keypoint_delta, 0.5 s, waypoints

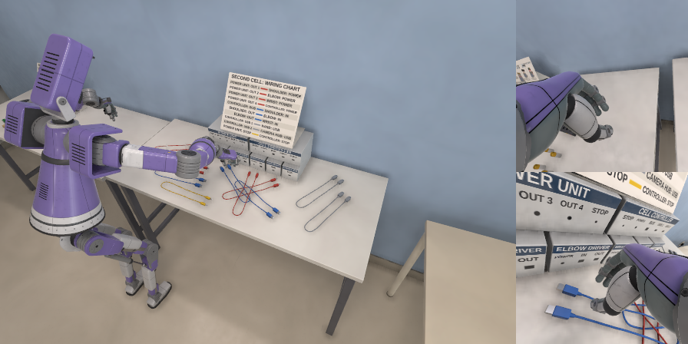R -180 1052 1156, -2 99 11, 95 -2 32, 29, tips 15 25 124, 24 69 125, 6 69 125, -10 40 66. L -859 917 1439, 9 99 4, 21 2 -98, 25, tips 15 -27 124, 24 -67 125, 7 -67 125, -10 -41 66. Base. Camera 1113, -2 69 72, 100 3 0

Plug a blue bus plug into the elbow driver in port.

R489520535495499491497499508t500499500i500500500m500500500r500499500 L500500500499500504501500496t500500500i500500500m499501500r500500500 B500500500
